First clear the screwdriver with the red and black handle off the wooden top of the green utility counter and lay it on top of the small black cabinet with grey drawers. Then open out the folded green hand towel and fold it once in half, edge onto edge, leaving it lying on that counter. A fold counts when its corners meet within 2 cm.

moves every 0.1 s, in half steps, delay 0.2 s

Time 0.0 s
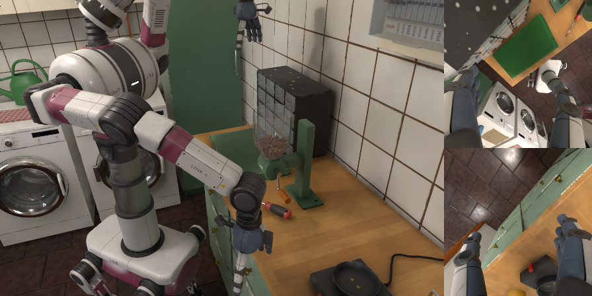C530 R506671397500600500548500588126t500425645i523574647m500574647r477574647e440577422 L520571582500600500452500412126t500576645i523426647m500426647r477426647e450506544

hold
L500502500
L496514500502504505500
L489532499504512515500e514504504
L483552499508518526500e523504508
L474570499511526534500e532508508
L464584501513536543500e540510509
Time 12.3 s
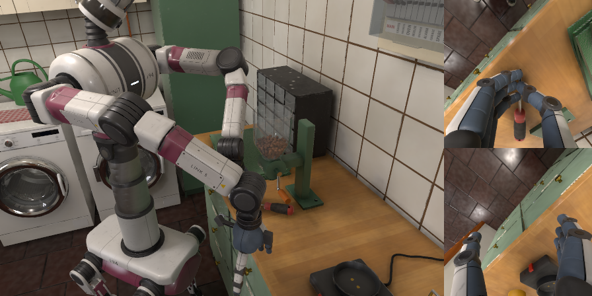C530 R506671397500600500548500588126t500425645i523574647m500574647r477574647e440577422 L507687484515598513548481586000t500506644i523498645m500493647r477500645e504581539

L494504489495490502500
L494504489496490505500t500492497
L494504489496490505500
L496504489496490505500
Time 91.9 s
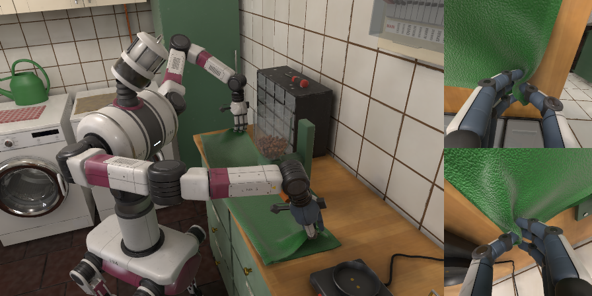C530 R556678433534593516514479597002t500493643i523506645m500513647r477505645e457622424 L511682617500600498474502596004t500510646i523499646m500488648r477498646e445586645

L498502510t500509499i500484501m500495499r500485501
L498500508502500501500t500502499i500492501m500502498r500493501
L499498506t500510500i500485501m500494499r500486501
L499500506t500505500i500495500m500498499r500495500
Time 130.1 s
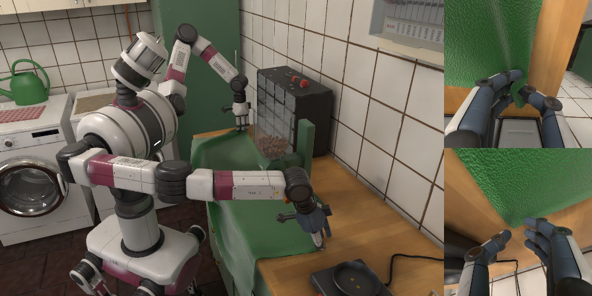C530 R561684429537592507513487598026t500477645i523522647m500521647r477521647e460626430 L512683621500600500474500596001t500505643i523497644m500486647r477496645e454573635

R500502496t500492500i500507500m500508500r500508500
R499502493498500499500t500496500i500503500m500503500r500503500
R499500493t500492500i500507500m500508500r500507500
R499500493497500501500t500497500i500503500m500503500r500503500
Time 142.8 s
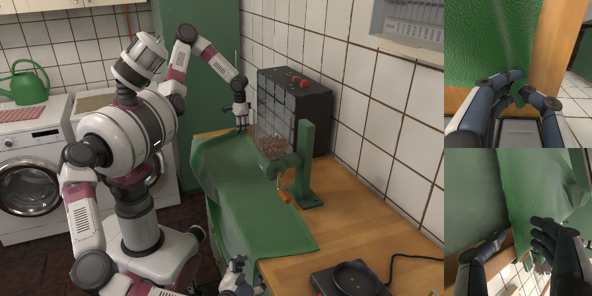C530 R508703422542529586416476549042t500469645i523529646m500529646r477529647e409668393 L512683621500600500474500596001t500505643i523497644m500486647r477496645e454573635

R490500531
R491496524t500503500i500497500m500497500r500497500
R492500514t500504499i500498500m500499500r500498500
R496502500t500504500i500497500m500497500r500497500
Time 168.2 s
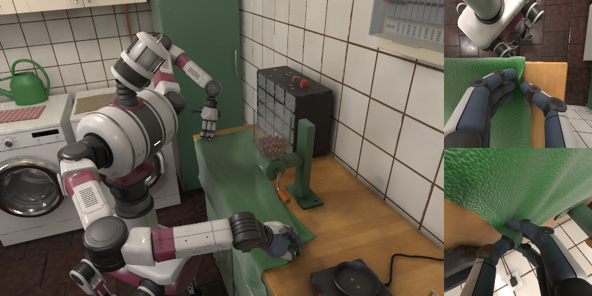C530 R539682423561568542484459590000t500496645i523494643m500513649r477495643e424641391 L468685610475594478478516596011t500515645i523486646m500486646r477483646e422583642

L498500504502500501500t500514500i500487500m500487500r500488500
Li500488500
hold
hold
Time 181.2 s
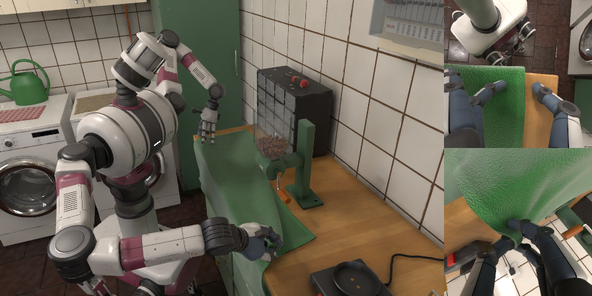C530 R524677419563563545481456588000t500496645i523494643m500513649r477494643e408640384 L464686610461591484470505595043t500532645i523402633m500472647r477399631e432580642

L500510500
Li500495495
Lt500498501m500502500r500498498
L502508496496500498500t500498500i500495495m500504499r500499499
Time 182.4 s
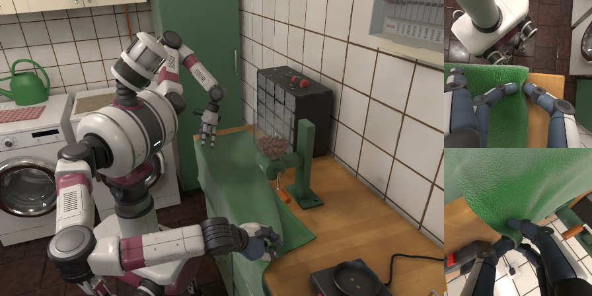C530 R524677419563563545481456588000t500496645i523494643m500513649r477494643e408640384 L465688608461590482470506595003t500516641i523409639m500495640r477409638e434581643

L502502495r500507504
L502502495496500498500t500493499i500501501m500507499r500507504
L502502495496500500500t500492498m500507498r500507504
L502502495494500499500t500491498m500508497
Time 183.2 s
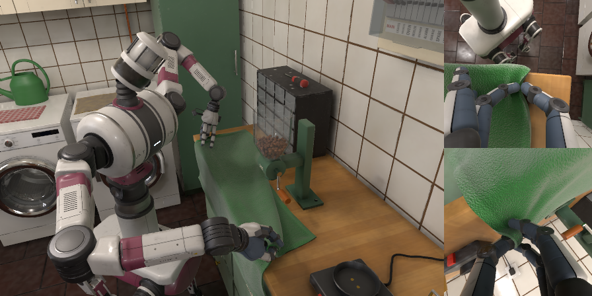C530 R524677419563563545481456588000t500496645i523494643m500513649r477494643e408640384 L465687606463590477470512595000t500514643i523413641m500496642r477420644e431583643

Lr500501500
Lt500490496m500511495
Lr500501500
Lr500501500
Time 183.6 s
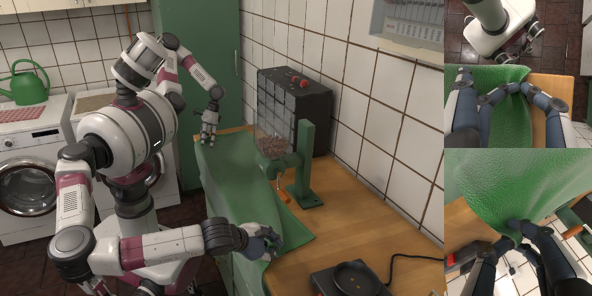C530 R524677419563563545481456588000t500496645i523494643m500513649r477494643e408640384 L465687606463589475470514594000t500514643i523415643m500496642r477421645e431583644

hold
hold
L502502496487500494500
L502500495474500490500
L502498495468500488500t500493498i500492495m500506498r500494497
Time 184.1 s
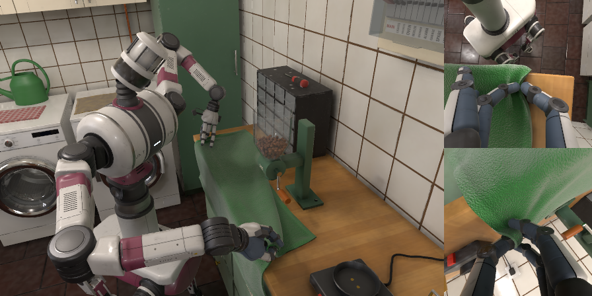C530 R524677419563563545481456588000t500496645i523494643m500513649r477494643e408640384 L465687606464589472471518594000t500514643i523415643m500496642r477422645e429584644

L502498496470500489500t500501500i500486490m500495502r500486492
L502498496476500491500t500506502i500488491m500487504r500481489
L502498496483500494500t500507502i500487490m500486504r500485490
L501498494491500500500t500511502i500490492m500486503r500489492
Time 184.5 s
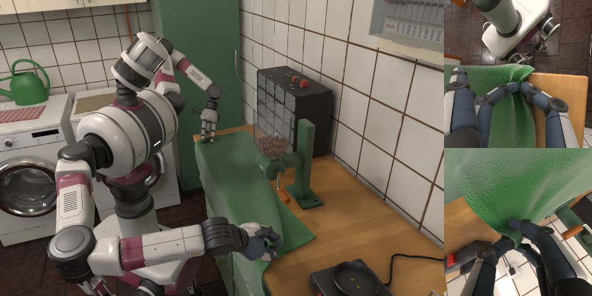C530 R524677419563563545481456588000t500496645i523494643m500513649r477494643e408640384 L466686604471584454473539588005t500514643i523406637m500491644r477410639e421590646

L502500492500502504500m500494501r500492494
L502502492506502507500t500514501i500496496m500493500
L502502492507502508500m500497500
L502502492509502509500t500518501m500493500
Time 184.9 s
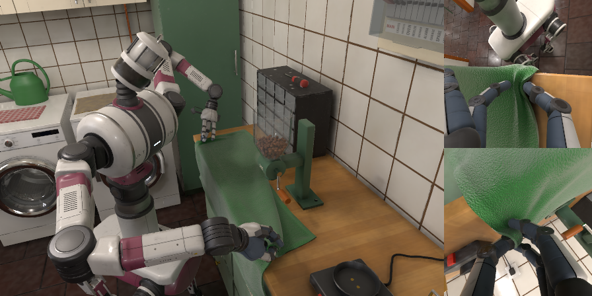C530 R524677419563563545481456588000t500496645i523494643m500513649r477494643e408640384 L466686603469583453473540588023t500520644i523398630m500479647r477398630e422591646

L504504491512502508500m500497500
L504506491516500507500t500519501m500494500
L503508493521500507500t500519502
L502510495523500508500t500518502
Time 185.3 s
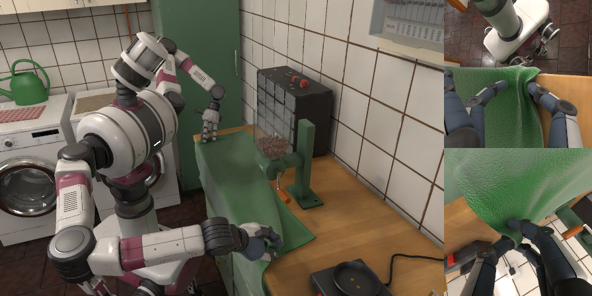C530 R524677419563563545481456588000t500496645i523494643m500513649r477494643e408640384 L467686601464584460472531591036t500528643i523398629m500474647r477397629e428589646

L502514496525500507500
L501516498527500508500t500515502
L501516498525500507500t500515502
L500512500515500505500
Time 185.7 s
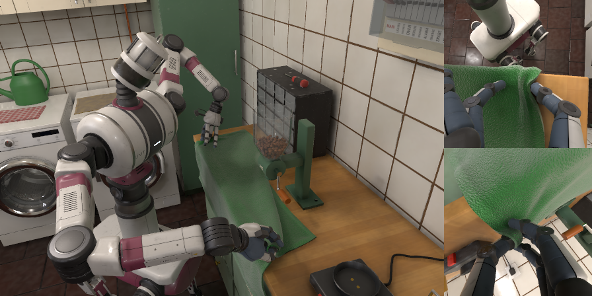C530 R524677419563563545481456588000t500496645i523494643m500513649r477494643e408640384 L467687600459588477470511595044t500532643i523398629m500471647r477397629e438585645

Lt500510502m500502499
Lt500497501i500502502m500509498r500502501
Lt500489499i500505504m500516496r500505504
Lt500484498i500506505m500521494r500506505
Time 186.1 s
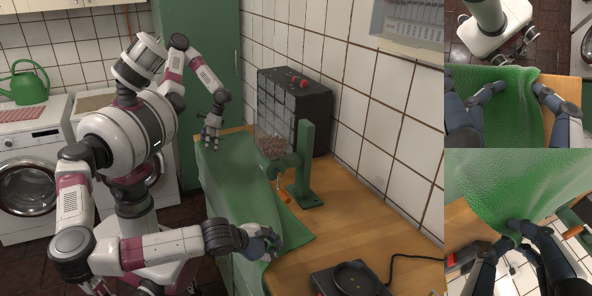C530 R524677419563563545481456588000t500496645i523494643m500513649r477494643e408640384 L467687600457589483470503595045t500536644i523398629m500472646r477398630e443585645

Li500506505m500515495r500506505
Lt500489498i500506505m500505499r500506505
Lt500493500i500507505m500499502r500506505
Lt500506502i500493494m500480506r500493494
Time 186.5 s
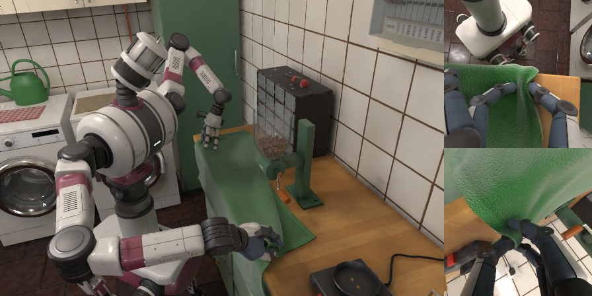C530 R524677419563563545481456588000t500496645i523494643m500513649r477494643e408640384 L467688601456588484470503595017t500525643i523405635m500491641r477405635e443585645

Lt500509503m500480505r500491492
Lt500510503m500484503
Lt500511503m500490501r500493494
Lt500511502m500493500r500496496
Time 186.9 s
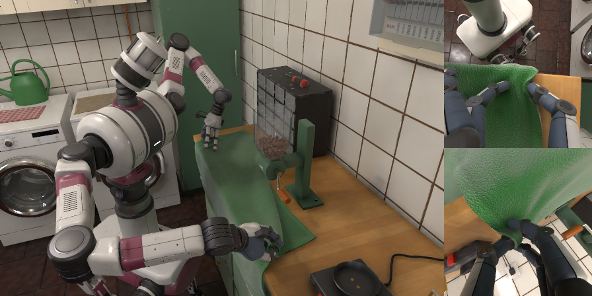C530 R524677419563563545481456588000t500496645i523494643m500513649r477494643e408640384 L467687600457589483470503595035t500526644i523399630m500474646r477401633e442585645

Lt500512502r500496496
Lt500513502m500496500r500498498
Lt500513502r500498498
Lt500514502
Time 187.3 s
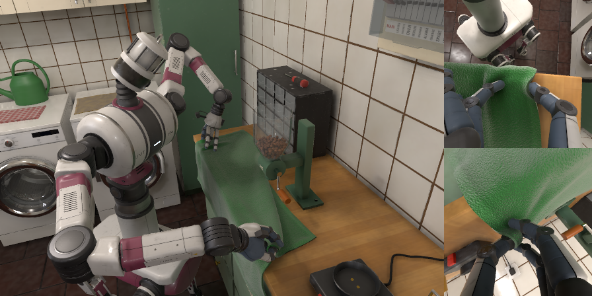C530 R524677419563563545481456588000t500496645i523494643m500513649r477494643e408640384 L467687600457589483470504595042t500528644i523398629m500468646r477400631e442585645

Lt500514502m500499500r500496497
Lm500500501r500497497
Lt500513502m500501500
Lt500513502
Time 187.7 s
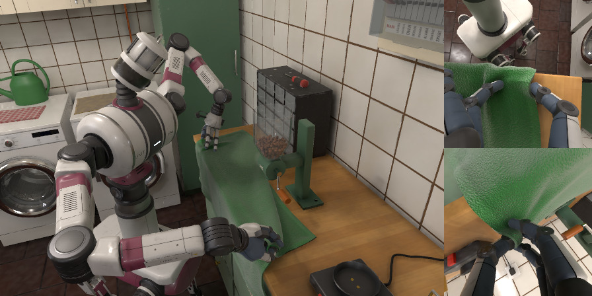C530 R524677419563563545481456588000t500496645i523494643m500513649r477494643e408640384 L467687600457589483470503595045t500530644i523398629m500467646r477399631e442585645

Lm500501500
Lm500501500
Lt500512502
Lm500501500
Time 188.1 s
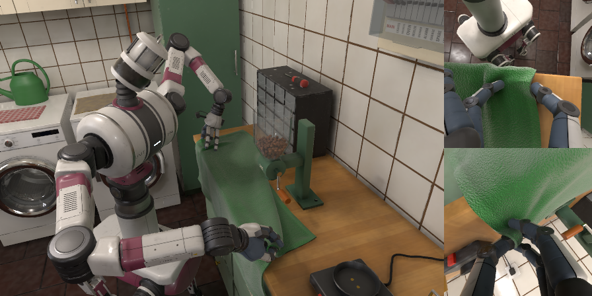C530 R524677419563563545481456588000t500496645i523494643m500513649r477494643e408640384 L467687600457589483470503595046t500532644i523398629m500468647r477397629e443585645

hold
L498510504t500511502
hold
hold
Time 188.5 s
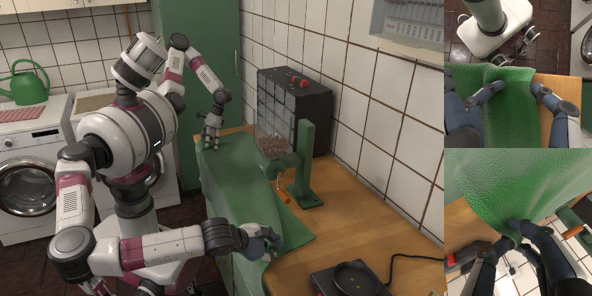C530 R524677419563563545481456588000t500496645i523494643m500513649r477494643e408640384 L467687600457589483470503595045t500532645i523398629m500469647r477397629e443585645

hold
Lt500510502m500501500
Lt500512502m500499500
L498512504494500499500
L499514502490500498500
L499516502
Lt500504502m500502500
L500516500494502499500t500498500i500501501m500507499r500501501
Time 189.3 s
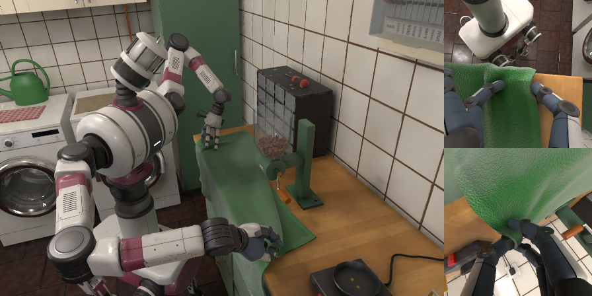C530 R524677419563563545481456588000t500496645i523494643m500513649r477494643e408640384 L467687600457588481470505595046t500533645i523398629m500469647r477397629e442585645

L499516497492502498500t500491498i500504504m500515496r500505504
L501516494491500496500t500485497i500506505m500522494r500506505
L502516490t500485497i500506505r500506505
L504516486491500496500t500484497i500506505m500512496r500506505
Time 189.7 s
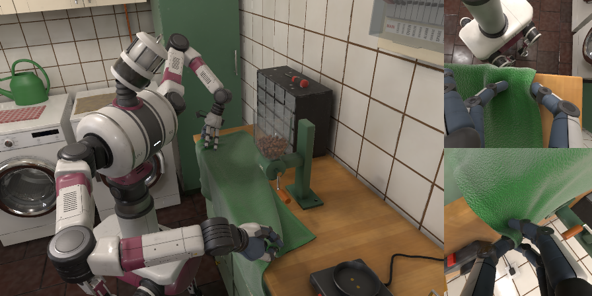C530 R524677419563563545481456588000t500496645i523494643m500513649r477494643e408640384 L467687600456588481470506595031t500531644i523400632m500482643r477401632e442585645

L504514486t500485497i500506505m500507498r500506505
L503512488490500498500t500488498i500507505m500506499r500507505
L502510490t500491499r500507504
L504508491493500497500t500493500m500505499r500507504
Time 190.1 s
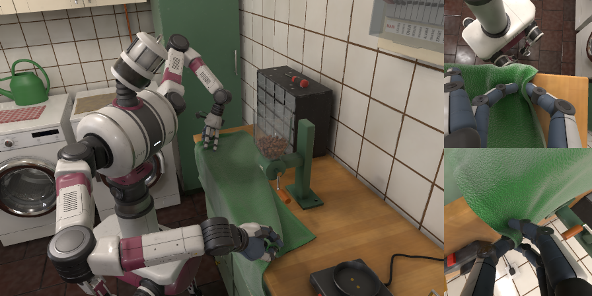C530 R524677419563563545481456588000t500496645i523494643m500513649r477494643e408640384 L468688598457588478470509595005t500517640i523408638m500494640r477408637e442586646

Lt500493500i500504502m500506499r500507504
L502510495i500505503m500505499r500507504
Lt500495500i500505503m500503500r500507504
Lt500497501i500505503m500500501
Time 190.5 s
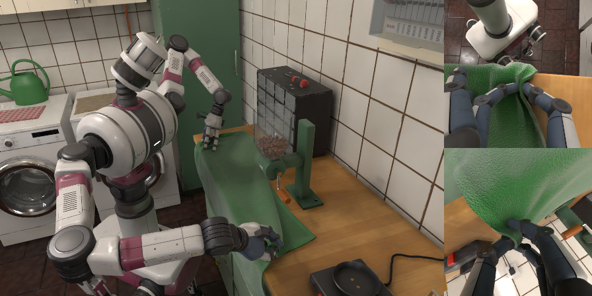C530 R524677419563563545481457588000t500496645i523494643m500513649r477494643e408640384 L468688598458588476471512595003t500515641i523413641m500495641r477416642e441587646

Lt500499501m500497502
Lt500500502i500501500m500496503r500501500
Lt500501502i500497498m500495503r500498499
Li500495497m500495502r500495497
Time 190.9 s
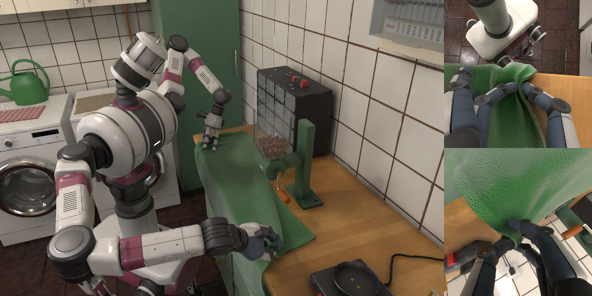C530 R524677419563563545481456588000t500496645i523494643m500513649r477494643e408640384 L468688598458588476471512595005t500515642i523418644m500492643r477419644e441587646

L501512494t500502502i500493496r500492495
Li500493495m500497501r500491495
Li500492495r500491495
Li500493495m500498501r500493495
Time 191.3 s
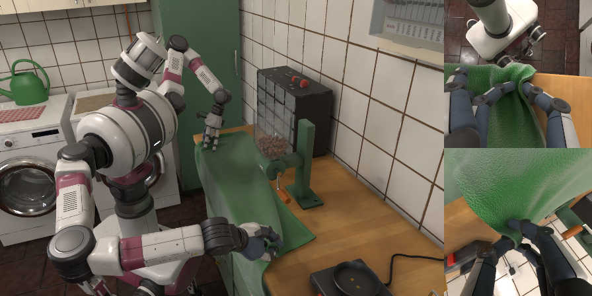C530 R524677419563563545481456588000t500496645i523494643m500513649r477494643e408640384 L468687598458588476471511595010t500515642i523412640m500488645r477412640e441587646

Li500494496r500495496
Lt500502503i500496497r500495496
Li500496497m500498500r500493494
hold
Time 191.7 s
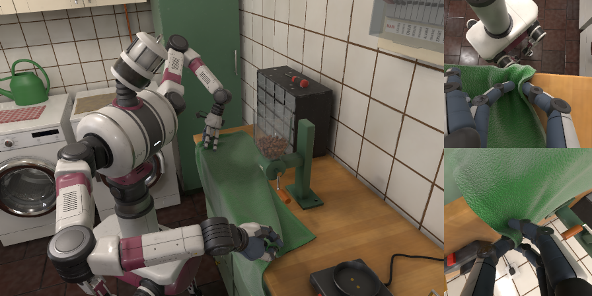C530 R524677419563563545481456588000t500496645i523494643m500513649r477494643e408640384 L468687598458588476471511595011t500515642i523404635m500487646r477407637e441587646

Lt500503502i500498498
hold
Li500499499r500496496
hold
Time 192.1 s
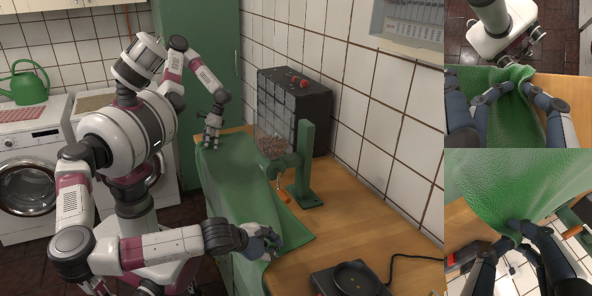C530 R524677419563563545481456588000t500496645i523494643m500513649r477494643e408640384 L468687598458588477471511595012t500515643i523402633m500485646r477403634e441587646

Li500499499
hold
hold
L503510488485500495500
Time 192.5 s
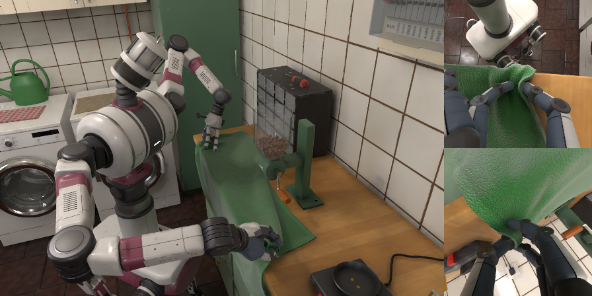C530 R524677419563563545481456588000t500496645i523494643m500513649r477494643e408640384 L468687598458588477471511595013t500516643i523401632m500485646r477404634e441587646

L506508483474498490500r500495496
L504508486469498486500i500499500
L502510492471498487500
L502508492473498488500e464518506
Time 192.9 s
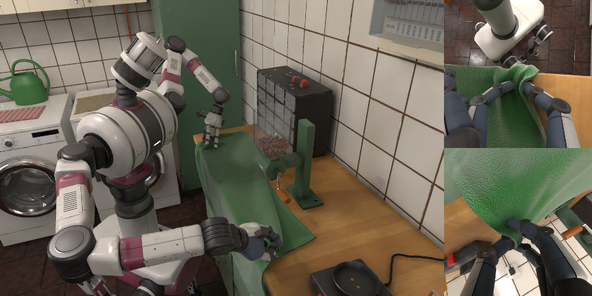C530 R524677419563563545481456588000t500496645i523494643m500513649r477494643e408640384 L469687596463586465471525592014t500516643i523400631m500485646r477401633e435589647

L502508490475498487500
L502506490479498488500
L502506490484498491500i500499499
L502506490490500493500m500499501
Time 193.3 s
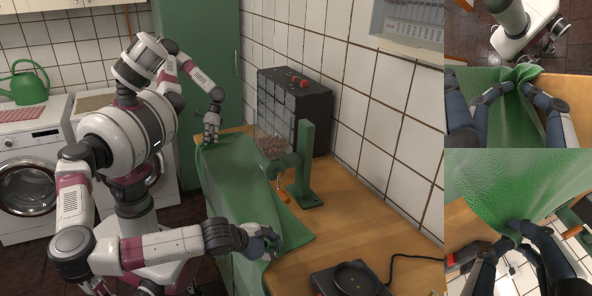C530 R524677419563563545481456588000t500496645i523494643m500513649r477494643e408640384 L469687594470582450473543586011t500514642i523399631m500485646r477399631e427592648

L502506492493500497500t500503503i500498498m500500501r500499499
Lt500501501i500500499m500506498
L502508496t500495499i500504504m500515494r500503502
Lt500492498i500506505m500519492r500506505
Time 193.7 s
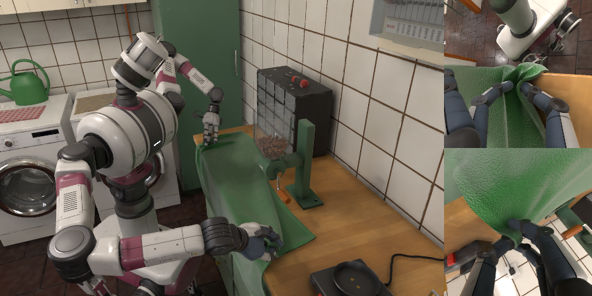C530 R524677419563563545481457588000t500496645i523494643m500513649r477494643e408640384 L469687593473580446474548584009t500513642i523399630m500486646r477399631e425594648

Li500506505r500507506
L501504498t500493498i500506505m500515493r500506504
L500506500t500493498i500507505m500516493r500504503
L499506502i500507505r500503502
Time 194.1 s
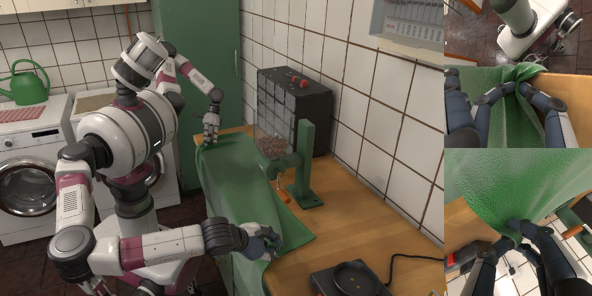C530 R524677419563563545481457588000t500496645i523494643m500513649r477494643e408640384 L469687593473579446474548584002t500510642i523405635m500490645r477407637e425594648

L498506504i500507504m500517493r500505503
Lt500493497i500506504r500503502
Li500506503r500503502
Lt500493497i500506503m500518492r500503502
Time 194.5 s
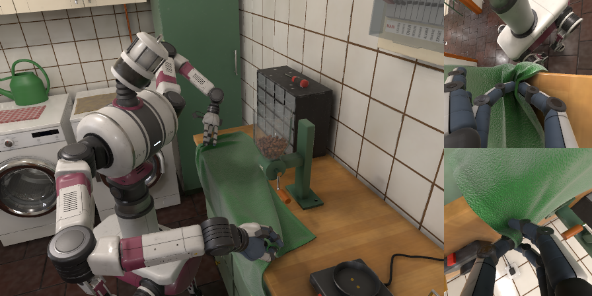C530 R524677419563563545481456588000t500496645i523494643m500513649r477494643e408640384 L469687594473579445474548583002t500509642i523413641m500490645r477412641e425594648

Li500503502r500502501
Li500504502
hold
Li500501500r500501501
Li500501500r500502501
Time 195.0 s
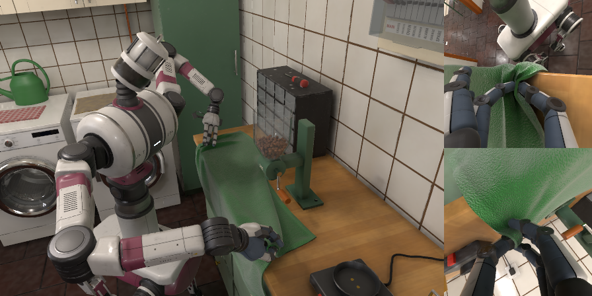C530 R524677419563563545481456588000t500496645i523494643m500513649r477494643e408640384 L469687594473579445474549583002t500509642i523418644m500490645r477415642e425594648

Li500502500r500501500
Li500503501r500498499
L498502504r500501500
L498494508
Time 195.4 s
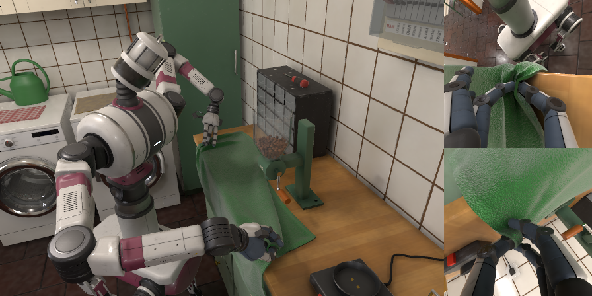C530 R524677419563563545481456588000t500496645i523494643m500513649r477494643e408640384 L469687594473579445474549583002t500509642i523421644m500490645r477416643e425594648

L500482513504500502500r500501500
L503474523506502505500t500494498m500515494r500502501
L502474529509502509500t500498500m500509497r500504502
L503478532513502510500t500499500m500507498r500504502
